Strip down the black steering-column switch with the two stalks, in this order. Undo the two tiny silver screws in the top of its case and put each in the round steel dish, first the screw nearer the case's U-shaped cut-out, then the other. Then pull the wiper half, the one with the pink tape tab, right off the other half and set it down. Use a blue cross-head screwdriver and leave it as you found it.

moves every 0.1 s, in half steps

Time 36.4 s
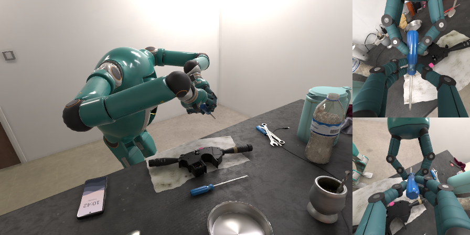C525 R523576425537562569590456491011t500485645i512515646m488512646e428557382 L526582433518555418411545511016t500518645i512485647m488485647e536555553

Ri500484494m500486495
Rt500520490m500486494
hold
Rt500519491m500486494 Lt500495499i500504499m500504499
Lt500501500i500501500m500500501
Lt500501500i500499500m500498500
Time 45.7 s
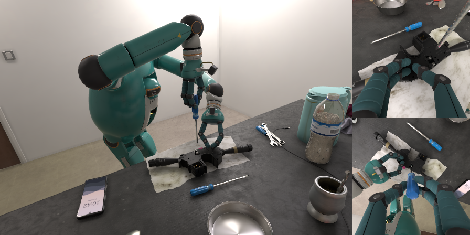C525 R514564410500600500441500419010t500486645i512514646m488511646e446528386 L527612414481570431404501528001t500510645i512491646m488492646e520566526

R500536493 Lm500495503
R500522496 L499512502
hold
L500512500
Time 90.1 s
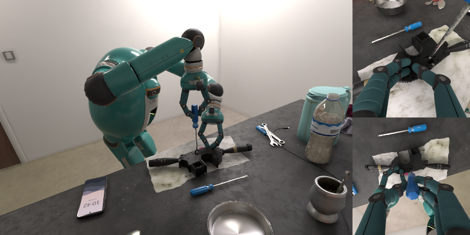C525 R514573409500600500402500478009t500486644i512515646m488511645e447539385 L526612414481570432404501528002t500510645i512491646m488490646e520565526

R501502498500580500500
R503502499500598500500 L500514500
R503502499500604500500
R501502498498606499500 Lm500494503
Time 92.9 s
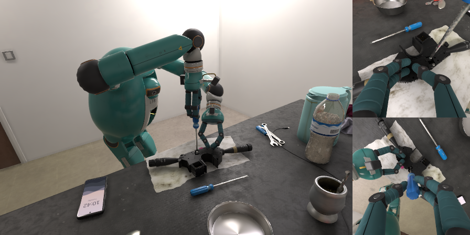C525 R514573409499600500457500410009t500486644i512515646m488511646e445530385 L527612414481570431404501528002t500510645i512491646m488490647e520565526

R501502498500596500500
R501504498500562500500
R501506498
R501506498 Lm500495502
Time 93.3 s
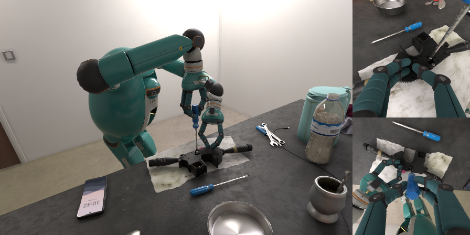C525 R514573409499600500421499439009t500486644i512515646m488511646e445530385 L527612414481570431404501528002t500510645i512491646m488490647e520565526

hold
Lm500496502
hold
R501506498500494500500
R501508498500462500500
R501508498500428500500
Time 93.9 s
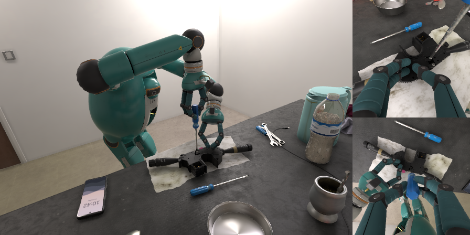C525 R514573409500600500428500430009t500486644i512515646m488511645e445531385 L527612414481570431404501528002t500510645i512491646m488490647e520565526

R501508498500412500500t500522489i500478490m500484493 Lm500496501
R501508498501408503500
R503508499501406503500
R503510499500406500500 Lm500497502
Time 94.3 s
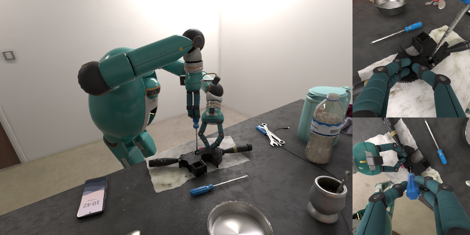C525 R514573409499600500478500403009t500486644i512515646m488511645e445532385 L527612414481570431404501528002t500510645i512491646m488490646e520565526

R500508500500408500500
R498508499501406503500
R501510498501406503500
R501508498500406500500
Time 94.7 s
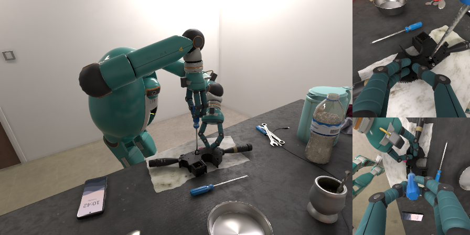C525 R514573409500600500544500410009t500486644i512514646m488511645e446533385 L527612414481570431404501528002t500510645i512491646m488490647e520565526

R499508497500406500500
R499510497501406503500 Lm500498501
R501510498501406503500
R501508498499406502500
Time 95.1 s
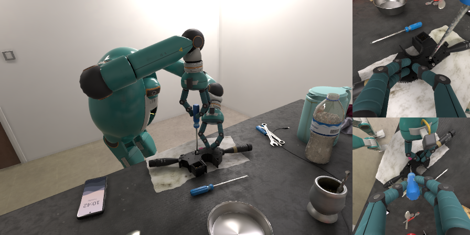C525 R514573409500600500594500465009t500486644i512514646m488511645e446535385 L527612414481570431404501528002t500510645i512491646m488490647e520565526

R500510500499406502500 Lm500498502
R500510500501404503500
R501508498501406503500
R501508498501406503500
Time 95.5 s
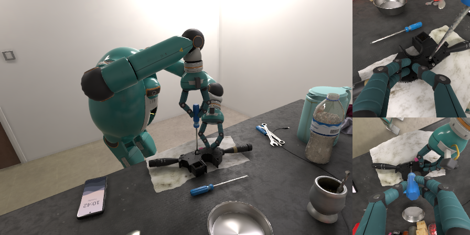C525 R514573409500600500595500532009t500486644i512514646m488511645e446536385 L527612414481570431404501528002t500510645i512491646m488490647e520565526

R499510497499406502500
R499510497499408502500
R499508497501406503500 Lm500498501
R501508498501406503500
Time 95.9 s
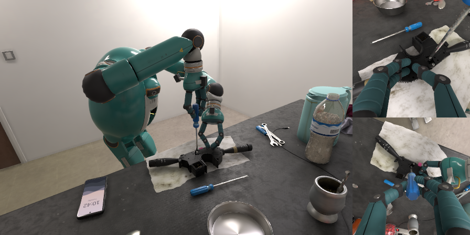C525 R514573409500600500554500584009t500486644i512514646m488511645e447537385 L527612414481570431404501528002t500510645i512491646m488490647e520565526

R501510498499406502500
R501510498499406502500
R499508497501406503500
R499510497501406503500
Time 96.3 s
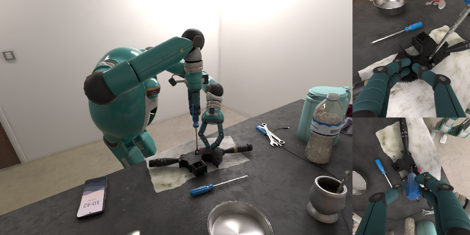C525 R514573409500600500497500600009t500486644i512514645m488511645e448539385 L527612414481570431404501528002t500510645i512491646m488490647e520565526

R501510498500406500500
R501510498499406502500 Lm500499501
R501508498499406502500
R501510498499406502500
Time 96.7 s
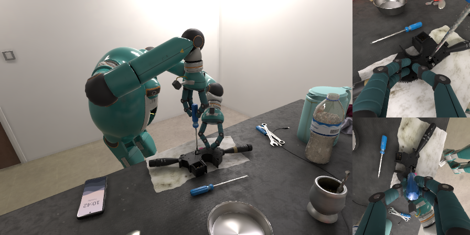C525 R514573409500600500429500570009t500486644i512514645m488511645e448540385 L527612414481570431404501528002t500510645i512491646m488490647e520565526

R501510498499406502500
R499510497501406503500
R501510498502406501500
R501508498500406500500
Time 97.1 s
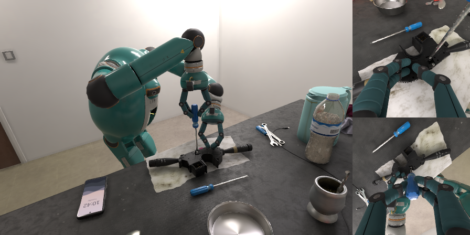C525 R514573409500600500401500510009t500486644i512514645m488511645e449542385 L527612414481570431404501528002t500510645i512491646m488490647e520565526

R501508498499426502500
R501510498499462502500 Lm500499501
R501508498500488500500
hold
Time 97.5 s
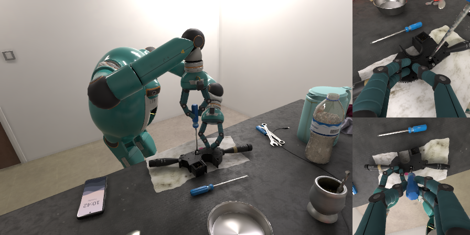C525 R514573409499600500403499477009t500486644i512514646m488511645e449542385 L527612414481570431404501528002t500510645i512491646m488491647e520565526

hold
R501506498
R501504498500504500500e494486498
R502504497500540500500e487464499
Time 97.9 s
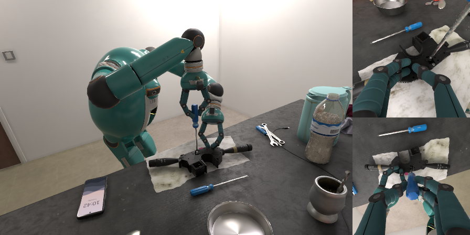C525 R514573409499600500402499479009t500486644i512514646m488511645e449541385 L527612414481570431404501528002t500510645i512491646m488491646e520565526

R501504498500580500500
R499504497500600500500e493484500 Lm500498501
R501504498500604500500
R501504498498604499500
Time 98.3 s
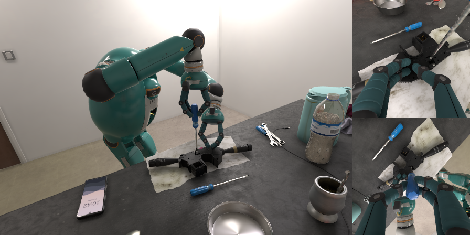C525 R514573409499600500410499544009t500486644i512514646m488511645e447536385 L527612414481570431404501528002t500510645i512491646m488491646e520566526

R501506498498606499500
R501504498500606500500 L499514502
R501504498500606500500e497492501
R501504498500606500500
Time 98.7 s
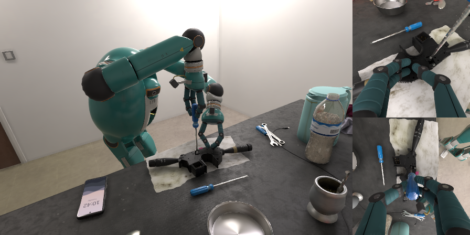C525 R514573409499600500468500595009t500486644i512514646m488511645e447535385 L527612414481570431404501528002t500510645i512491646m488491646e520566526

R499504497500604500500 Lm500497502
R499504497500604500500
R501504498498606499500
R501504498498604499500e497490501
